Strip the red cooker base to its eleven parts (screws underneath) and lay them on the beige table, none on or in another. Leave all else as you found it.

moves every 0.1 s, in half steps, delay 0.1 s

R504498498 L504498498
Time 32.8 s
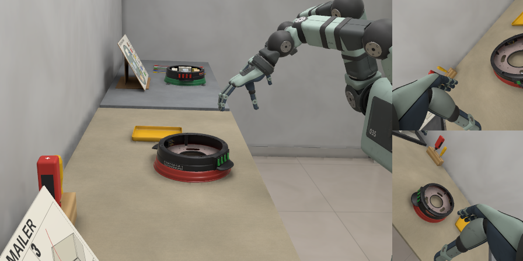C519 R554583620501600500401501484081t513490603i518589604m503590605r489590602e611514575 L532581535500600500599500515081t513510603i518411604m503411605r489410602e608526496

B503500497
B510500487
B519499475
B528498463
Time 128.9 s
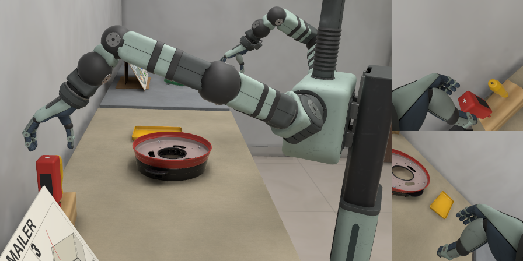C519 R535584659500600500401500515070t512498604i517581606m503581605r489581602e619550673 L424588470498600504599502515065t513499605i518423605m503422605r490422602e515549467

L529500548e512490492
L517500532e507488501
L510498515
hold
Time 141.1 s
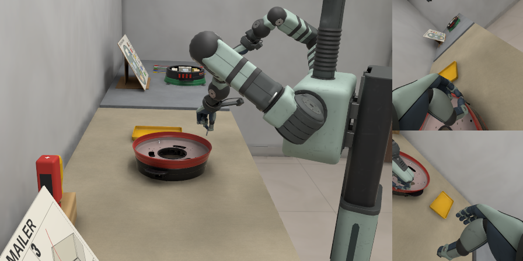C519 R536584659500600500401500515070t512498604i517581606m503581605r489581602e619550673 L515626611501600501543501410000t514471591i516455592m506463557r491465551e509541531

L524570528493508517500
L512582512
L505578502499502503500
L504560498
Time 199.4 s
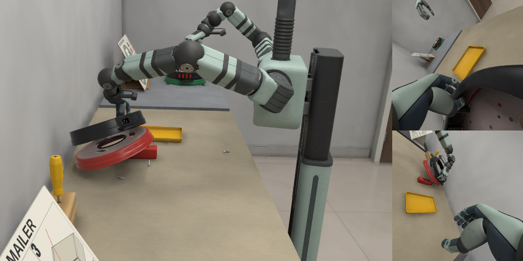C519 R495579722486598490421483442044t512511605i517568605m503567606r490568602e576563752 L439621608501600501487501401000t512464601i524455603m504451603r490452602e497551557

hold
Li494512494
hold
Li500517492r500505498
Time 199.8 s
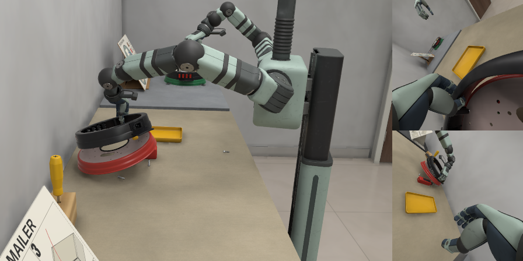C519 R495579722486598490421483442044t512511605i517568605m503567606r490568602e576563752 L439621608500600500487500401000t515464601i518451604m503452603r490455600e497551557

L502496499
L502498499
L504498498496502500500
hold
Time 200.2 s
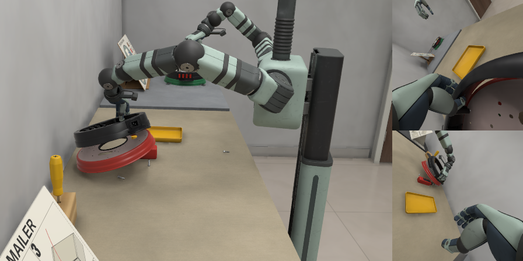C519 R495579722486598490421483442044t512511605i517568605m503567606r490568602e576563752 L438622608500600500487500401000t514464601i521453604m504452603r489454601e497551557

hold
hold
hold
L501496497
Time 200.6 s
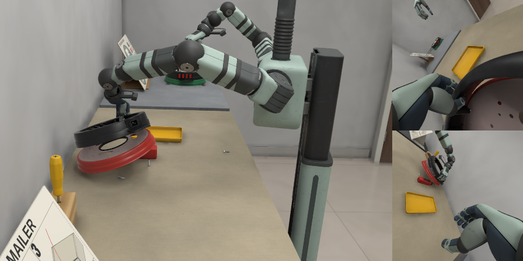C519 R495579722486598490421483442044t512511605i517568605m503567606r490568602e576563752 L439622608500600500487500401000t514464601i521453604m504452603r489454601e497551558

hold
hold
hold
Lt501483492i496517491m500505498r501506497
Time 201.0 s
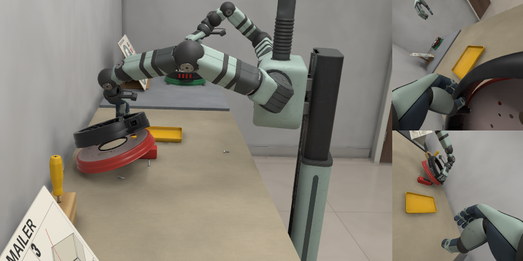C519 R495579722486598490421483442044t512511605i517568605m503567606r490568602e576563752 L438622608500600500487500401000t514464601i521453604m504452603r489454601e497551558

hold
hold
hold
hold
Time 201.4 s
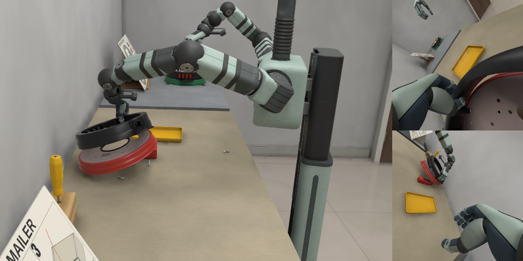C519 R495579722486598490421483442044t512511605i517568605m503567606r490568602e576563752 L438622608500600500487500401000t514464601i517452604m503452603r490455600e497551558

hold
hold
hold
Lt499483493i500517492r501504498
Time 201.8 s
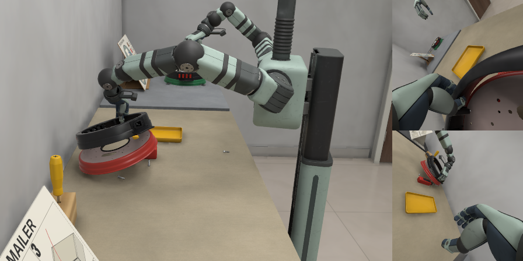C519 R495579722486598490421483442044t512511605i517568605m503567606r490568602e576563752 L438622608500600500487500401000t514464601i517452604m503452603r490455600e497551558

hold
hold
hold
hold
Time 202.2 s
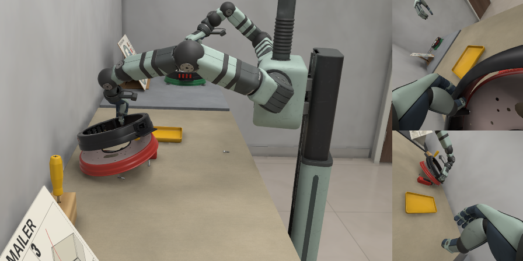C519 R495579722486598490421483442044t512511605i517568605m503567606r490568602e576563752 L438622608500600500487500401002t513466602i514452604m503452603r490455600e497551558

Lt500481491i503517492r500503499
hold
hold
hold
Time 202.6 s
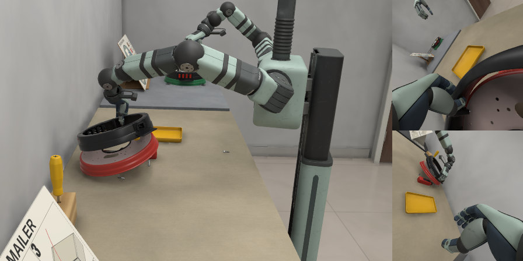C519 R495579722486598490421483442044t512511605i517568605m503567606r490568602e576563752 L438622608500600500487500401001t513465602i514452604m503452603r490455601e497551558

Lt499483492r501504498
hold
hold
hold
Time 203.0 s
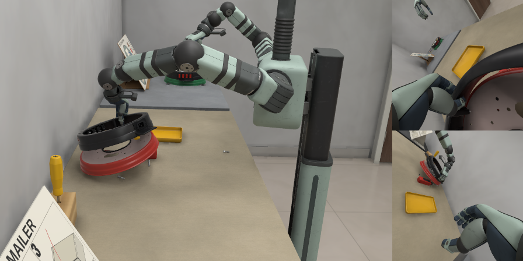C519 R495579722486598490421483442044t512511605i517568605m503567606r490568602e576563752 L438622608500600500487500401000t513465601i515452604m503452603r490455600e497551558

Li502518491
hold
Rt500497500i500503500m500504500r500503500 L506482499498498501500
Rt500493500i500507500m500508500r500507500 L511458499504498498500
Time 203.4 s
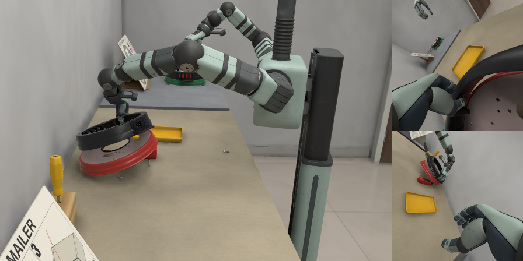C519 R495579722486598490421483442044t512511605i517568605m503567606r490568602e576563752 L439621608500600500487500401000t512465601i517452604m503452603r490455601e497551558

Rt500492500i500507500m500508500r500508500 L514440498508498498500
Ri500505500 L516432497509498500500
L519430498511498499500
L521430499514496498500t502483493
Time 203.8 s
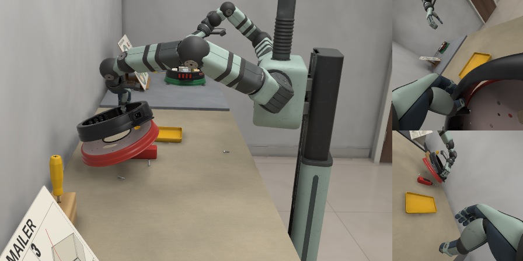C519 R495579722486598490421483442059t512504605i517575605m503575606r490576602e576563752 L441609608501600509488509401000t511465601i518453603m503452603r490454601e500547553

L521432497517494499500e518504454
L522434496521494499500e520512449
L524442495524496500500e522512452
L525448497524496500500e522514454
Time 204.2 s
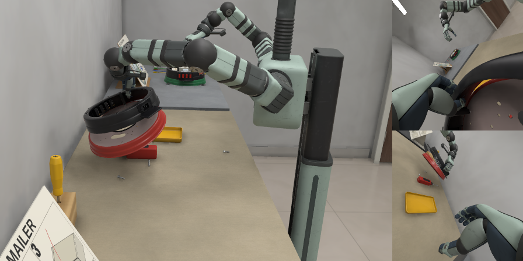C519 R495579722486598490421483442060t512503605i517575605m503575606r490576602e576563752 L446594608501596529493529405000t511466602i518453603m503452603r490455601e506549539

L526454499524494500500e521518455
L524458500524494500500e519520460
R500500487496496502500 L523460498524494500500t503482492i499516492e520524462
R493498466491488504500 L523464498524494500500e520526464
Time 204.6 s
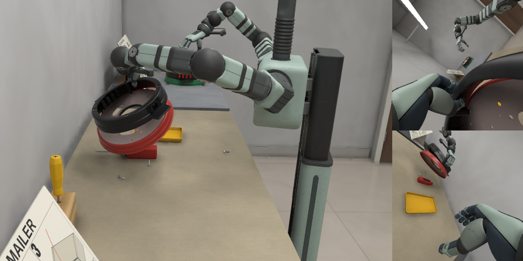C519 R495579721485598489422482441060t512503605i517575605m503575606r490576602e576563752 L451585609500588548498548412000t512465602i517454603m503453603r490455601e511554529

R487496449486482509500 L523466498524494500500e519526466
R484498439485480511500 L523468498525494501500e519528469
R484498439484480512500 L525474497525496501500e518530472
R484496439483478510500 L524476500525496501500e517530474
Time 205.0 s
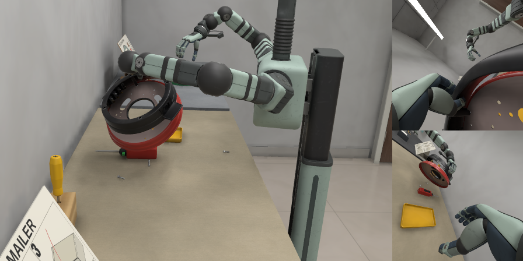C519 R491579710481596478431471434060t512503605i517575605m503575606r490576602e575564752 L455579609497577564501564423000t512465602i516454603m503453603r491456600e515559522

R482496440483478510500 L522478500525494501500e516530477
R482498438483478510500 L523482498523494502500e517530479
R483498437483478510500 L523484498524494504500e516528482
R484498439484480512500 L524484500526494503500t502481492i500517491m500504498e515524484
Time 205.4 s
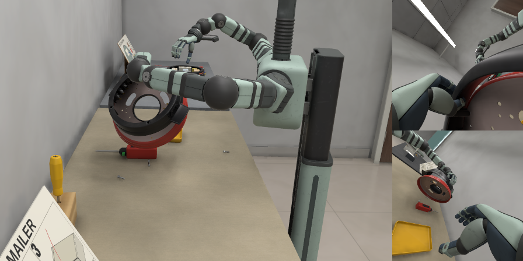C519 R486578696479590463445458428060t512503605i517575605m503575606r490576602e572565752 L459575610493563578503578437000t512465602i516454603m503453603r491456600e519567516

R482498440484480512500 L524486500526496503500e512524488
R482498440483478510500 L522488500526496503500e509522491
R482498440483478510500 L521488501526494503500
R482498438483480510500 L522488500526494503500
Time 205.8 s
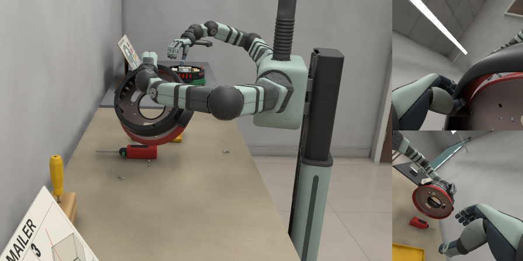C519 R482578682479583449461445426060t512503605i517575605m503575606r490576602e565565751 L463572610488545589504590456000t513466602i519455603m503454602r491456600e522572513

R482498438481480511500e447510487 L524488500527496505500
R482498440484480512500e444514485 L525488501527496505500t502480491i498515492m501503499r500503499
R484498448485482511500 L523488502526494503500
R488498461488486508500 L523488502526494503500
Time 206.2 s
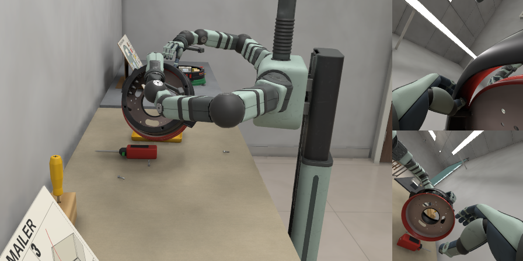C519 R477577668482574436478433429060t512503605i517575605m503575606r490576602e554566748 L468569611483525595503597475000t513466602i517455603m504454602r491457600e523577512

R495498476493492503500 L521490503524494504500t502479491i500517491m500504499
R499498489496496502500 L520492504521496503500
L514494502516498501500
L507498501
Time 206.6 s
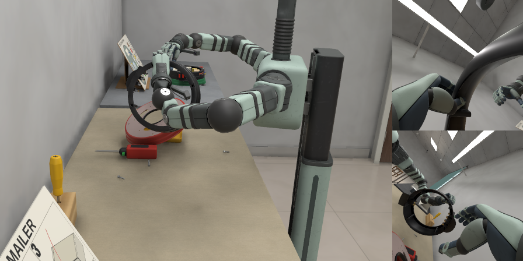C519 R475577663484571431484429431060t512503605i517575605m503575606r490576602e548567746 L471566611479507598501600493000t513465603i516454603m504454603r490457600e522580513

L504498500503500501500
hold
L503498501
L503498501500500500500
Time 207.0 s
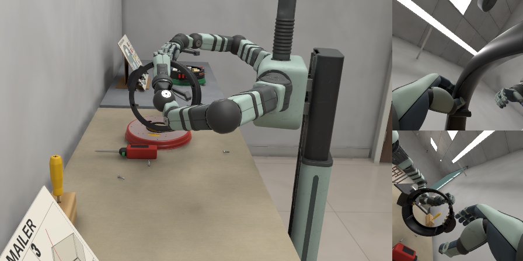C519 R475577663483571431484429431060t512503605i517575605m503575606r490576602e548567746 L472566611479504598501600496000t513465603i517454603m504454603r490456600e521581513

hold
hold
hold
hold
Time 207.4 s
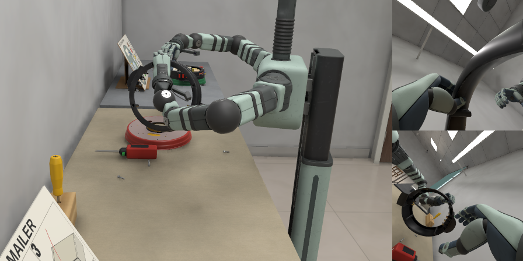C519 R475577663483571431483429431060t512503605i517575605m503575606r490576602e548567746 L472566611479504598501600496000t513465603i517454603m504454603r490456600e521581513

R504500503 L504498503
hold
hold
hold
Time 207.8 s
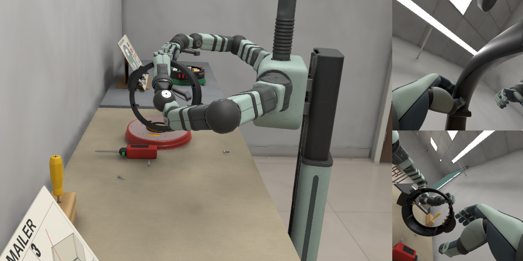C519 R475577664483571431483429431060t512503605i517575605m503575606r490576602e549567746 L472566611479504598501600496000t513465603i517454603m504454603r490456600e521581513

R505510497508510494500i500499500m500498500r500498500 L500498480
R505520497516522488500t500504500i500495500m500495500r500495500 L496498460
R507522497520524486500t500507500i500492500m500491500r500491500 L497498448
R507524497520524486500t500510500i500489500m500489500r500490500 L497498446
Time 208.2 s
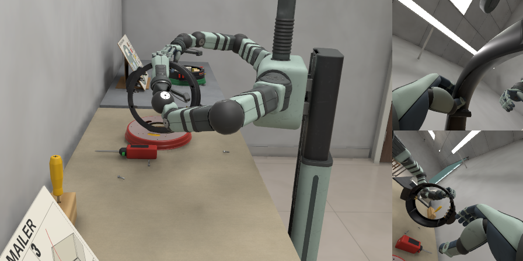C519 R476581663481578441470438428053t512505605i517571605m503571606r490572602e551565746 L471566604478504598501600496000t513465603i517454603m504454603r490456600e525581511

R505526497520526486500t500510500i500489500m500492500r500489500 L494498450
R504528500522526485500t500510500i500495500m500495500r500495500 L494498450
R504528500522524485500t500503500i500496500m500496500r500496500 L494496450
R504526498520524486500t500503500 L494498450
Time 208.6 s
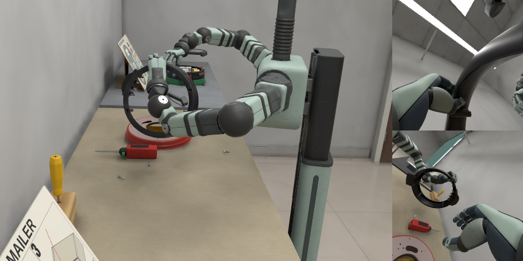C519 R476587664481588456452452427035t512515605i517562605m503563606r490563602e552562746 L469566594479504598501600496000t513465603i517454603m504454603r490456600e529582509

R505526497520526486500t501503499i500496499m500497499 L496498449
R505526497520526486500t501514497i500491498m501495498 L495498452
R504526498520524486500t500501500i500501500m501500500 L496498460
R504526498520524486500i500503501 L499498474
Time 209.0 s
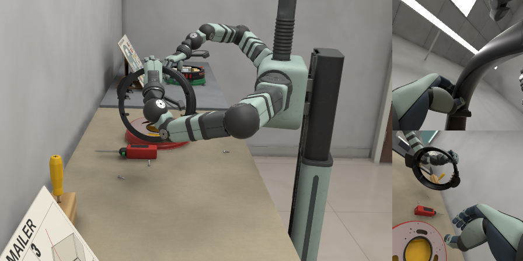C519 R477593664484595473434469432022t513523604i517556604m503558604r490562602e550556743 L468566583479504598501600496000t513465603i517454603m504454603r490456600e532582507

R504526498522524485500 L501498488
R504528500522524485500e467470467 L503496496
R504528500520526486500t500499500 Lt502479489i500519490r500502499
R504528500520526486500 L502498504500500500500
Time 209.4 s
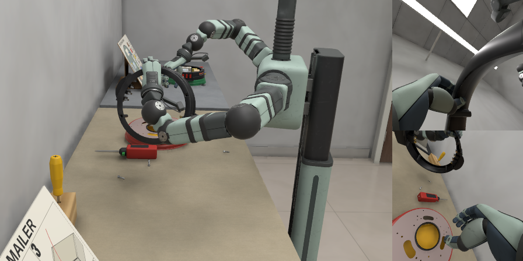C519 R478600664492599490419488442030t512518605i517561606m504560605r490562602e545549737 L467566580479504598501600496000t513465603i517454603m504454603r490456600e533582507

R504530498520524486500
R503536496520524486500
R504548494520524486500
R505558491518524487500
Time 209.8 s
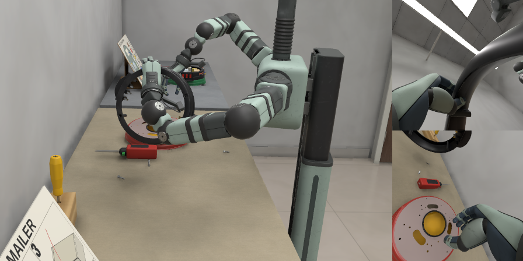C519 R478608663503600506409505458030t512518605i517561606m504560606r490562602e537542727 L467567580479504598501600497000t513465603i517455604m504454603r490456600e533582507

R505564487513518490500
R504568485508510494500
R505568487e460532472 L504496503
R507562486e465536483
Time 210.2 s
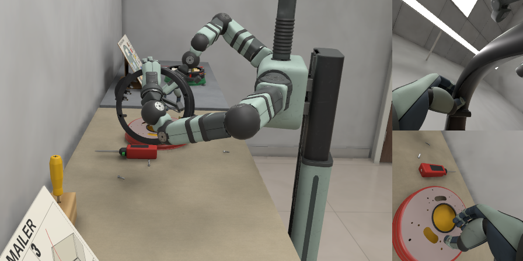C519 R479624660511598514406515469030t512518605i517561606m504560606r490562602e525544715 L467567580479504598501600497000t513465603i517455604m504454603r490456600e533582507

R506546488500500500500e473528486
R505530491
R505516496
hold
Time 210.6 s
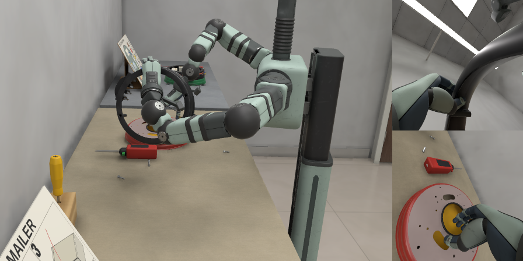C519 R479632658512598514406516470030t512518605i517561606m504560606r490562602e521548713 L467566580479504598501600497000t513465603i517455604m504454603r490456600e533582507

hold
hold
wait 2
L504496503i499518490r500501500
hold
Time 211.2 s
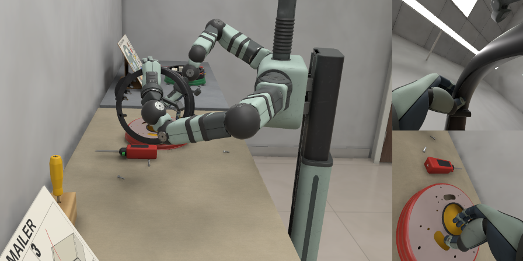C519 R479632658512598514406515469030t512518605i517561606m504560606r490562602e521548713 L467566580479504598501600497000t513465603i517455604m504454603r490456600e533582507

hold
hold
R500516504 Li498517491r500503499
R498530505499498498500
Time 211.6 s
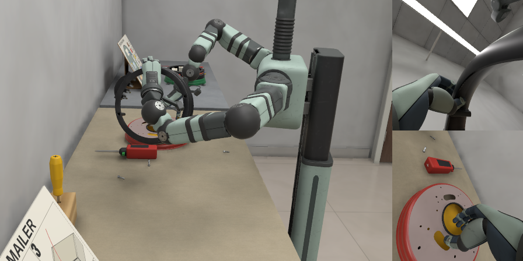C519 R479632658511598514406515469030t512518605i517561606m504560606r490562602e521548713 L467566580479504598501600497000t513465603i518455604m504454604r490456601e533582507

R500532504
R500526504
R502522504
R502518504
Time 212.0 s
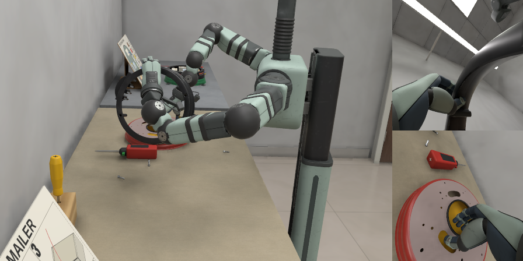C519 R479639658512598514406516469030t512518605i517561606m504560606r490562602e519552713 L467566580479504598501600497000t513465603i517455604m504454604r490456601e533582507

R501516502
R498514501
R500508500
R503502501
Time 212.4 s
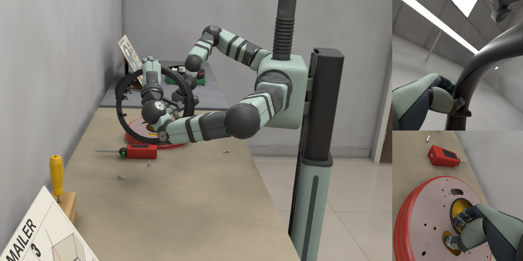C519 R478643658512598514406516469030t512518605i517561606m504560606r490562602e518555712 L467566580479504598501600497000t513465603i517455604m504454604r490456601e533582507

Lt502479490i499518490m500505497
hold
hold
hold
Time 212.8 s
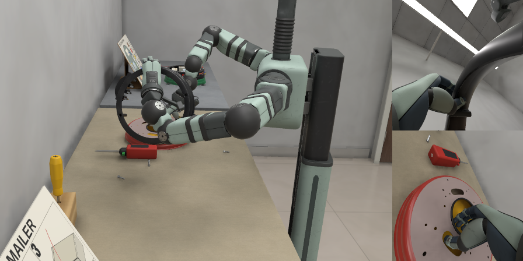C519 R478643658512598514406516469030t512518605i517561606m504560606r490562602e518555712 L467566580479504598501600497000t513465603i517455604m503454603r490456601e533582507

Rt500504500i500496500m499496500r500496500
Rt500505500i500494500m499495500r500495500
Rt500505500i500494500m500494500r500495500
Rt500505500i500494500m500494500r500495500
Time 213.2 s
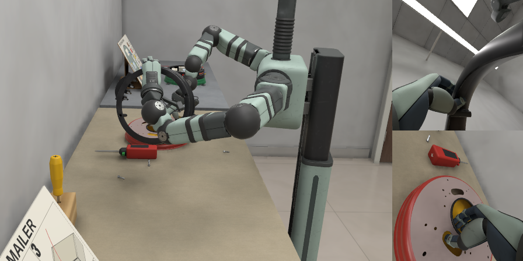C519 R478643658512598514406516469021t512522605i517556606m503556606r490557602e518555712 L467566580479504598501600497000t513465603i517455604m503455603r490457601e533582507

Rt500504500i500494500m500494500r500495500
Rt500504500i500494500m500494500r500495500
Rt500499500i500493500m500494500r500495500
Ri500493500m500494500r500495500
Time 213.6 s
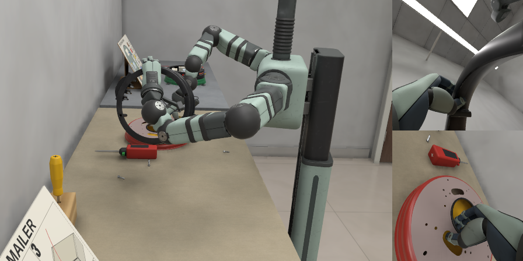C519 R478643658512598514406516469012t513524605i517549606m503549606r490551602e518555712 L467566580479504598501600497000t513465603i517455604m503455603r490457601e533582507

Ri500493500m500494500r500495500
Rt500503499i500496499m500498499r500494500
Rt501517495i499491495m500496497r500492500
Rt503530489i499485492m501494496r500493500 Lm501504498
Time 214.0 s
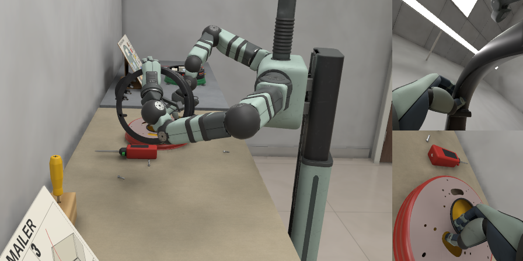C519 R478643658512598514406516469009t513522605i518545606m503544605r490546602e518555712 L467566580479504598501600497000t513465603i517455604m503455603r490457601e533582507

Rt504536483i499481489m501492495
Rt503528486r501493496
Rt502522489i500482490m500496498r501492496
Rt501517492i500482491m500498500r501493496
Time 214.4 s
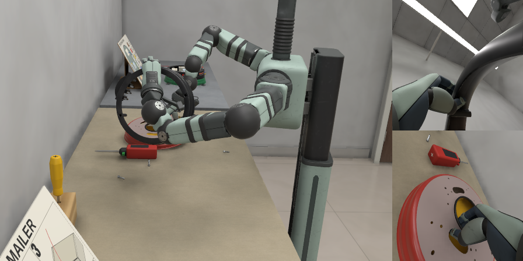C519 R478643658512598514406516469000t514536601i517542604m504539601r490540602e518555712 L467566580479504598501600497000t513465603i517455604m504454603r490456601e533582507

Rt500515493i499483492r501496498
Rt501518492r501496498
Rt500517492
Rm500498499r501497499
R503496501t500518492i498483492
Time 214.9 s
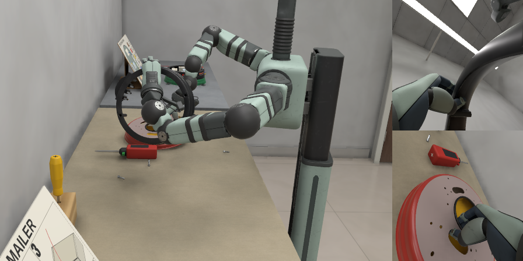C519 R478643658512598514406516469000t514534602i517542605m504538602r489539601e518555712 L467566580479504598501600497000t513465603i517455604m504454603r490457601e533582507

R503482501495500504500
R504468503491500509500t500519491i498482491m500498499r501496498
R504462505487500510500t501523489i497480489m500497498
R504458505487500510500t500518492i498484492m500498499
